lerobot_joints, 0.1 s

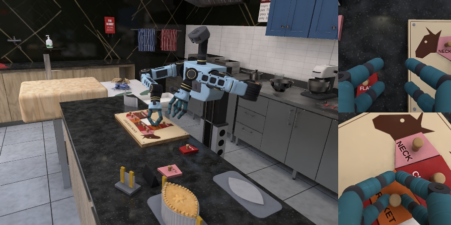R joints 81 16 -92 99 -113 56 -62, 460 120 50, 25 48 -84, 87 -50 -2, 0, tips 19 -6 130, 19 8 130, -19 14 131, -19 -12 132. L joints 106 86 -90 128 -96 83 -48, 449 329 182, 43 0 -90, 0 -100 0, 27, tips 19 21 132, 19 -22 132, -19 -22 131, -19 22 131. Torso joints 785. Base. Camera 1043 1321 612, -46 -82 -34, -88 48 3
{"right_j1.pos": 81.1, "right_j2.pos": 16.0, "right_j3.pos": -92.4, "right_j4.pos": 98.6, "right_j5.pos": -112.7, "right_j6.pos": 56.3, "right_j7.pos": -62.3, "right_grip.pos": 0, "right_thumb_x.pos": 18.6, "right_thumb_y.pos": -5.6, "right_thumb_z.pos": 130.4, "right_index_x.pos": 18.6, "right_index_y.pos": 7.7, "right_index_z.pos": 130.2, "right_middle_x.pos": -18.6, "right_middle_y.pos": 13.6, "right_middle_z.pos": 131.1, "right_ring_x.pos": -18.6, "right_ring_y.pos": -12.4, "right_ring_z.pos": 131.6, "left_j1.pos": 106.0, "left_j2.pos": 86.2, "left_j3.pos": -90.2, "left_j4.pos": 127.7, "left_j5.pos": -96.3, "left_j6.pos": 82.7, "left_j7.pos": -48.3, "left_grip.pos": 25, "left_thumb_x.pos": 18.6, "left_thumb_y.pos": 21.4, "left_thumb_z.pos": 131.6, "left_index_x.pos": 18.6, "left_index_y.pos": -22.2, "left_index_z.pos": 131.6, "left_middle_x.pos": -18.6, "left_middle_y.pos": -21.7, "left_middle_z.pos": 131.3, "left_ring_x.pos": -18.6, "left_ring_y.pos": 21.9, "left_ring_z.pos": 131.1, "t1.pos": 784.7, "forward.pos": 0.0, "left.pos": 0.0, "turn_left.pos": 0.0}

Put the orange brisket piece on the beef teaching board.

{"right_j1.pos": 81.1, "right_j2.pos": 15.9, "right_j3.pos": -92.4, "right_j4.pos": 98.5, "right_j5.pos": -112.8, "right_j6.pos": 56.3, "right_j7.pos": -62.3, "right_grip.pos": 3, "right_thumb_x.pos": 18.6, "right_thumb_y.pos": -11.5, "right_thumb_z.pos": 130.3, "right_index_x.pos": 18.6, "right_index_y.pos": 12.7, "right_index_z.pos": 130.2, "right_middle_x.pos": -18.6, "right_middle_y.pos": 13.7, "right_middle_z.pos": 130.1, "right_ring_x.pos": -18.6, "right_ring_y.pos": -12.4, "right_ring_z.pos": 129.6, "left_j1.pos": 106.0, "left_j2.pos": 86.2, "left_j3.pos": -90.2, "left_j4.pos": 127.7, "left_j5.pos": -96.3, "left_j6.pos": 82.7, "left_j7.pos": -48.4, "left_grip.pos": 24, "left_thumb_x.pos": 18.6, "left_thumb_y.pos": 21.5, "left_thumb_z.pos": 131.6, "left_index_x.pos": 18.6, "left_index_y.pos": -22.3, "left_index_z.pos": 131.5, "left_middle_x.pos": -18.6, "left_middle_y.pos": -22.3, "left_middle_z.pos": 131.3, "left_ring_x.pos": -18.6, "left_ring_y.pos": 22.0, "left_ring_z.pos": 131.0, "t1.pos": 784.7, "forward.pos": 0.1, "left.pos": -0.2, "turn_left.pos": 0.0}
